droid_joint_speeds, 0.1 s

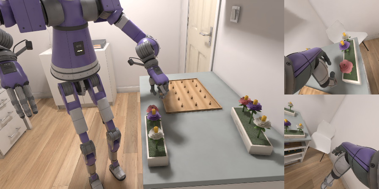R joints 1 95 -2 136 49 -54 62, 379 -302 273, 0 0 -100, 100 0 0, 96, tips 15 -12 123, 21 106 124, 4 106 125, -13 107 122. L joints 37 41 -40 114 21 -74 44, 465 170 147, 1 0 -100, -100 6 -1, 14, tips 17 -26 107, 18 -68 108, 7 -43 74, -10 -40 66. Torso joints 508. Base. Camera 994 -301 542, -72 52 -47, 61 79 -6

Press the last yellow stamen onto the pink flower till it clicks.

[-0.20, -0.01, 0.18, -0.03, -0.01, 0.00, -0.01, 0.00, 0.000, 0.000, 0.000, 0.000, 0.000, 0.000, 0.000, 0.000, 0.000, 0.000, 0.000, 0.000, -0.56, 0.56, 0.12, 0.35, -0.19, 0.10, 0.66, 0.85, 0.000, 0.000, 0.000, 0.000, 0.000, 0.000, 0.000, 0.000, 0.000, 0.000, 0.000, 0.000, 0.004, 0.000, 0.000, 0.00]
